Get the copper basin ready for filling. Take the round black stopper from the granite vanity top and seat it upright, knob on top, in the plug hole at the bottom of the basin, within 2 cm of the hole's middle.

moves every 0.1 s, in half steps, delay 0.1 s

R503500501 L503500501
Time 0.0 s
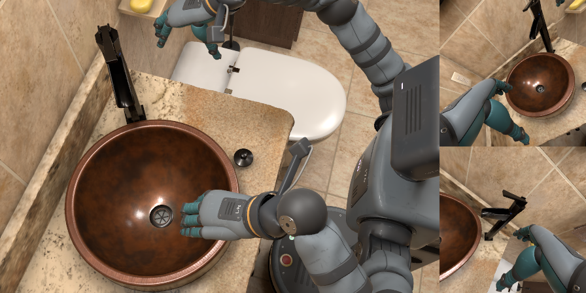C565 R484680388500600500405500530096t515488623i521606624m504606625r487607622l472604602e559669405 L502684300500600500595500470096t515512623i521394624m504394625r487393622l472396602e560663242

R507506496500502500500t500506501i500494501m500494500r500494500l500496502
R513518489500504500500t500511501i500489501m500488500r500488500l500491504
R524536481500506500500t500511501i500488501m500488500r500488500
R537558471500510500500t500512500i500488500m500488500r500488500l500496502
R546574466500514500500t500512500i500489500m500488500r500488500l501494503
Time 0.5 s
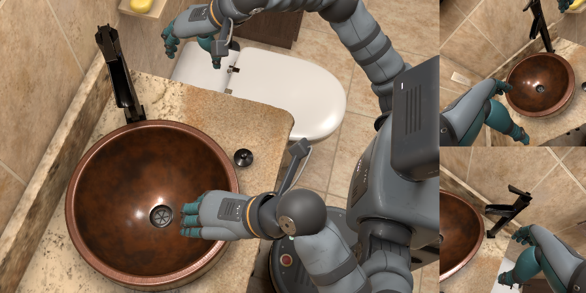C565 R488686384500600501406500534079t515500624i521593626m504594625r488594622l472596606e560670408 L502684300500600500595500470096t515512623i521394624m504394625r487393622l472396602e560663242

R552582465500516500500t500508500i500496500m500493500r500494500l501491503
R557584465497518499500t500513500i500495500m500496500r500494500l500490502
R557586465497518499500t500501500i500498500m500498500r500498500l500496501
R555584462500516500500t500501500i500496500m500497500r500497500l500497500
R553584458499516498500t501514498i500492499m500494499
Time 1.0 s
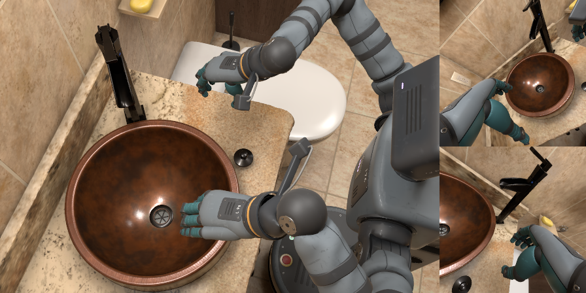C565 R502710375499600500412499548056t515513625i521583626m504584625r488583622l472586609e562676417 L502684300500600500595500470096t515512623i521394624m504394625r487393622l472396602e560663242

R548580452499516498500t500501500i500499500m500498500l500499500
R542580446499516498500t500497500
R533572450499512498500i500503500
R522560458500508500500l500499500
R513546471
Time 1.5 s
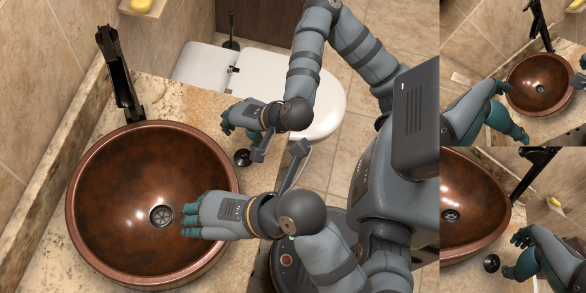C565 R513731361500600500420500559053t515513624i521581625m504581625r488582622l472585609e555679411 L502684300500600500595500470096t515512623i521394624m504394625r487393622l472396602e560663242

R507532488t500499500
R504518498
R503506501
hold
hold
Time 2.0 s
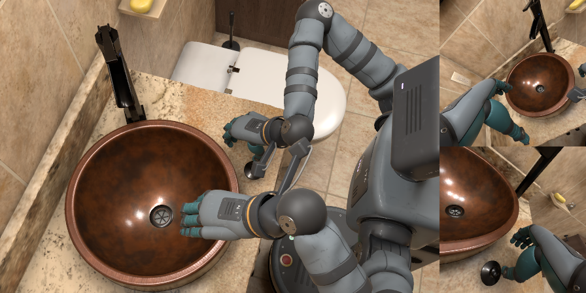C565 R514738358500600500420500560053t515513624i521581625m504581625r488582622l472583609e551682408 L502684300500600500595500470096t515512623i521394624m504394625r487393622l472396602e560663242

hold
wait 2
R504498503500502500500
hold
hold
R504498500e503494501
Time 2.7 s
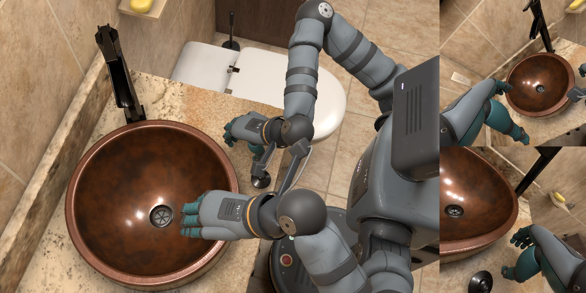C565 R514738358500600500421500561053t515513624i521581625m504581625r488582622l472583609e551682407 L502684300500600500595500470096t515512623i521394624m504394625r487393622l472396602e560663242

R512498496500498500500e505486497
R522496489500496500500e507480492
R536494473498492501500e506474481
R544492458500490500500e499474471
R537498453500490500500e490484462
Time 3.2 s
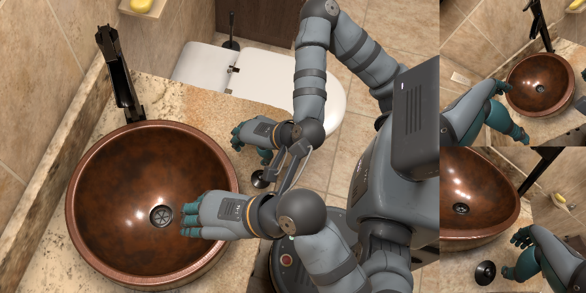C565 R520737354499600500418500557054t515512624i521581625m504581625r488582622l472583609e552677405 L502684300500600500595500470096t515512623i521394624m504394625r487393622l472396602e560663242

R523504455499492498500
R513504467
R507502479
R506502490 L504498503
hold
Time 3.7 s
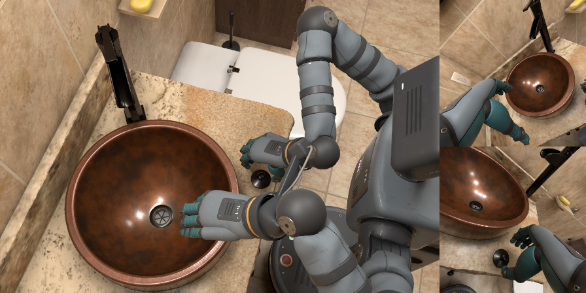C565 R524737344501600500416500553054t515512624i521581625m504581625r488582622l472583609e550675396 L502684300500600500595500470096t515512623i521394624m504394625r487393622l472396602e560663242

hold
hold
R501510502t500505500i500495500m500495500r500495500l500496500
R501522502499498503500
R503526501t500505500i500495500m500495500r500495500l500496500
R503526501500500500500t500504500i500495500m500495500r500495500l500496500
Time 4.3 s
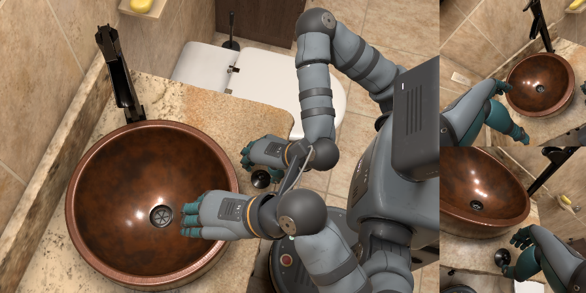C565 R524740344500600500415500553046t515516624i521578625m504577625r488578622l472580609e549676396 L502684300500600500595500470096t515512623i521394624m504394625r487393622l472396602e560663242

R503522501t500504500i500495500m500495500r500495500l500496500
R503514501t500504500i500495500m500495500r500495500l500496500
R503506501t500504500i500495500m500495500r500495500l500496500
Rt500504500i500495500m500495500r500495500l500496500
Rt500504500i500495500m500495500r500495500l500495500
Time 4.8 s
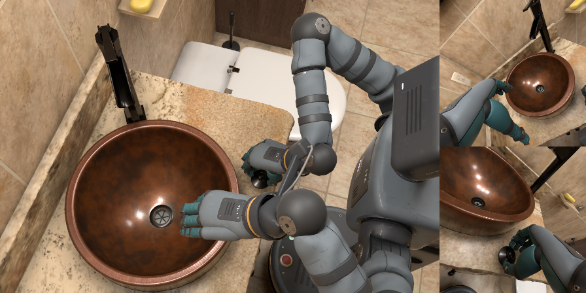C565 R524745344500600500415500553033t515522624i521570625m504570625r488571622l472574609e547678395 L502684300500600500595500470096t515512623i521394624m504394625r487393622l472396602e560663242

Rt500504500i500495500m500495500r500495500l500495500
Rt500504500i500495500m500495500r500495500l500495500
Rt500505500i500495500m500495500r500495500l500494500
Rt500505500i500495500m500495500r500495500l500494500
Rt500505500i500495500m500495500r500494500l500494500
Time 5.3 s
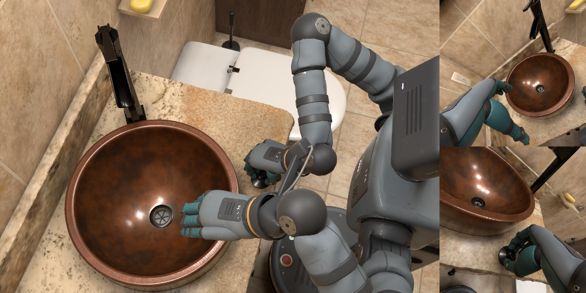C565 R524745344500600500415500553019t515528624i521562625m504561625r488562622l472566610e547678395 L502684300500600500595500470096t515512623i521394624m504394625r487393622l472396602e560663242

Rt499500500i500500499m500495500r500494500l501494500
Rt500505499i500497499m500499499r500495500l501494500
R503498501t501513496i500494498m500498498
R501486502t501515496
R500468500t500512496i499493498m500497498
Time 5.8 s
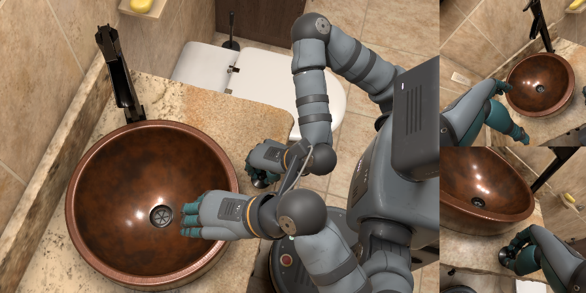C565 R524745344500600500415500553014t516530625i521560625m504559626r488554622l473556610e547678395 L502684300500600500595500470096t515512623i521394624m504394625r487393622l472396602e560663242

R496444500501494502500t500512497i499492498m500495498r500499500l500499500
R488424499501486502500
R476416496500476500500i500491497
R461416493500468500500t501514496i500490497m501495498
R440434487500464500500t501516495m501494498
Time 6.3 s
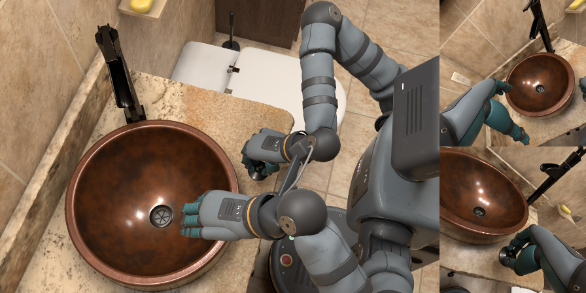C565 R520728343500600500410500544013t516531624i521560626m503559625r488553622l473555610e552673399 L502684300500600500595500470096t515512623i521394624m504394625r487393622l472396602e560663242

R425456484500464500500t501517495
R416486479500464500500i499490496
R412512476499464503500
R415532477499464503500
R418544478499464503500
